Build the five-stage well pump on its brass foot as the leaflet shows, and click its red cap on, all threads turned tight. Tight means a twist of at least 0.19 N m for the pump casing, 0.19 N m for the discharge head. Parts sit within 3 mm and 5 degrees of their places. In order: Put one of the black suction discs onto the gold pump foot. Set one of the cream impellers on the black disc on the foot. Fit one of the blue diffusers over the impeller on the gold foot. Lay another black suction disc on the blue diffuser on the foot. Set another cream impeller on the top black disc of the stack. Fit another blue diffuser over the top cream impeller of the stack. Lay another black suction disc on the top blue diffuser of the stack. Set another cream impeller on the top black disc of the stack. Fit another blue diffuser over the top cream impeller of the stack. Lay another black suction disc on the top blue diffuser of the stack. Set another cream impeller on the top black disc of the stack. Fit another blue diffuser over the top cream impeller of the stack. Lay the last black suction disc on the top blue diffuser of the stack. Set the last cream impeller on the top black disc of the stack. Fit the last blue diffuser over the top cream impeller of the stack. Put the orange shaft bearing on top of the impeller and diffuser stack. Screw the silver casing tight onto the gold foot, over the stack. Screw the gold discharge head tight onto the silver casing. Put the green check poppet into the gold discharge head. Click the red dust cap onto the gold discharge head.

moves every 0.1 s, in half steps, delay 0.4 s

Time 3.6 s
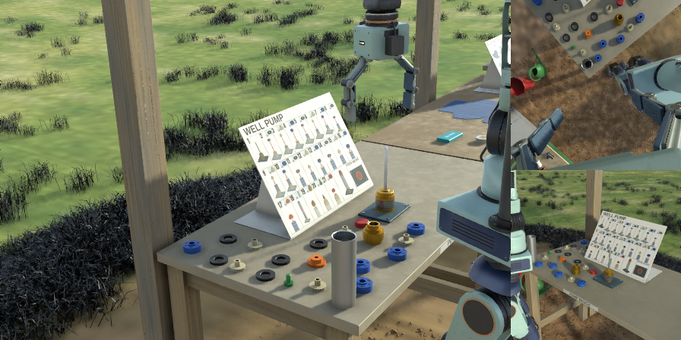C521 R565591568501600500588499547138e646525599

R480554582507494505500
R486536551
R496512516
R500500500
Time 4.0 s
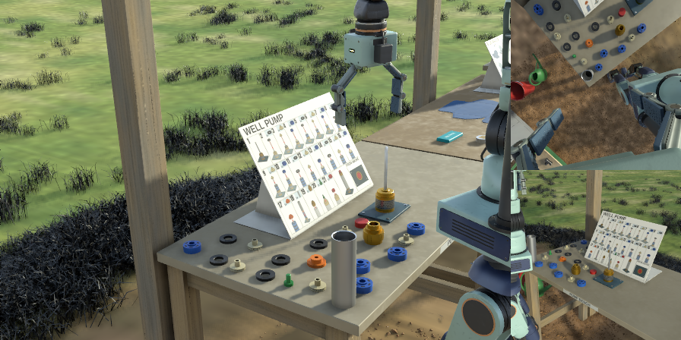C521 R561599584499600503587499549138e647525601

R497508510502500500460e499500490
R489536541506496503460e494500485
R484564569507494505460
R481576578507492505460
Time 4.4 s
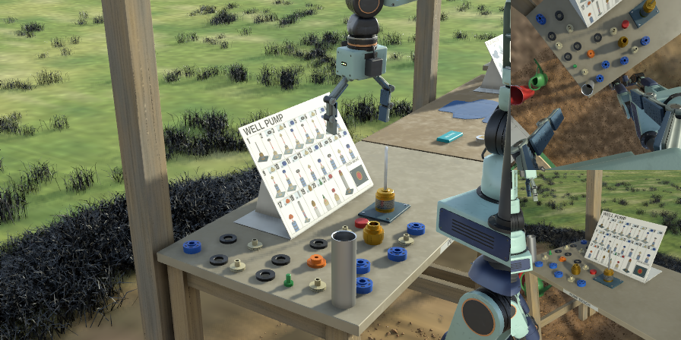C521 R558606596497600505586500551138e646525601

R481578576509492507460
R482582572511492507500
R484582571511492507500
R484586571511492509500
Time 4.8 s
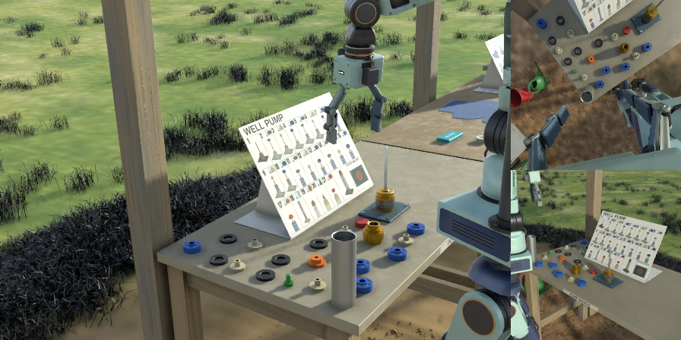C521 R556614604495600509585499553114e645525598

R484586567511492509500
R484590565511490509500
R485592563509490509500e422520477
R485588561509492509500e417524486
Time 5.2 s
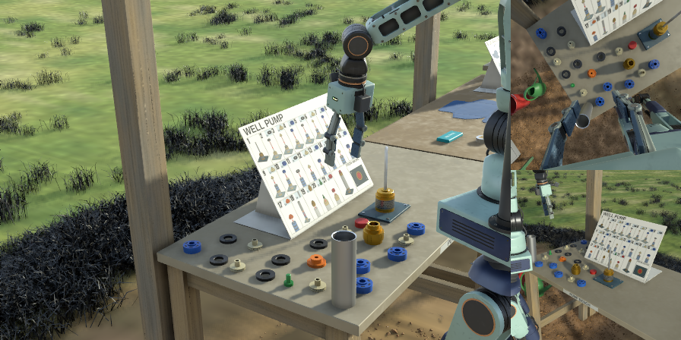C521 R553632620491598515581499559074e637526594

R485590563511492509500
R485594561509492509500
R485594559507494507500
R487596559507494507500
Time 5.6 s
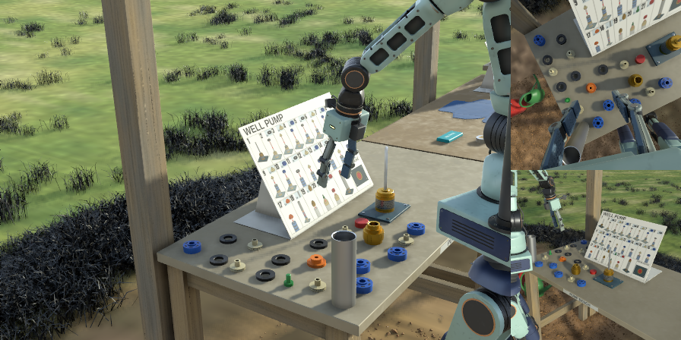C521 R549651633484597520577499564074e622529590

R486594555507492509500
R486586549505494509500
R489578545503496506500
R488564537504496504500
